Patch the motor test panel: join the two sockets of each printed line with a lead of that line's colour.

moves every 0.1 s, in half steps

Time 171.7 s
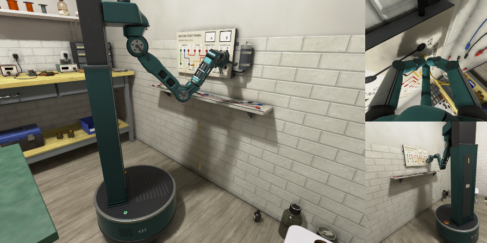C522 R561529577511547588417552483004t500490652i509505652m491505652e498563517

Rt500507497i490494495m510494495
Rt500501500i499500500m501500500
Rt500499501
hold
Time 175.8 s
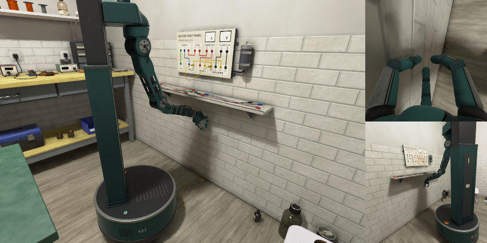C522 R542651592546587519418550470023t500480653i518510652m483510652e462579532

R507520519494492501500
R503506507
R500500500
hold
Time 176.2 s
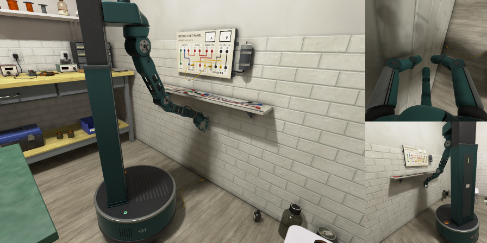C522 R542654595545587518419548466023t500480653i518510652m483510652e465576537

hold
R500502500
R500508500e501510498
R500516500e499518497
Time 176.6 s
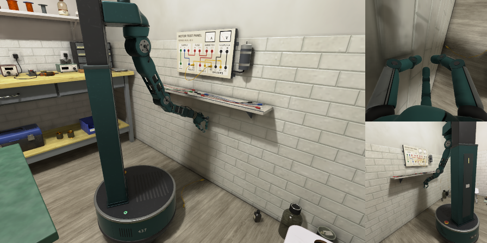C522 R542654595545587518419548466023t500480653i518510652m483510652e465577537

R501524498e499526497
R500528500e501530498
R500536500e501536498
R500542500e502540501
